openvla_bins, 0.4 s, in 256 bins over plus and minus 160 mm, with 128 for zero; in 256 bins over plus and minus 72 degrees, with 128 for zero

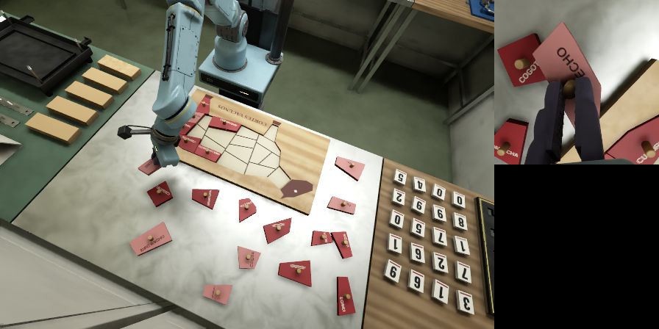R -263 -22 672, -49 59 64, -46 -80 39, 10. Base. Camera 697, 10 -48 -87

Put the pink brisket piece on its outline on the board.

217 104 146 124 149 167 2 128 128 128
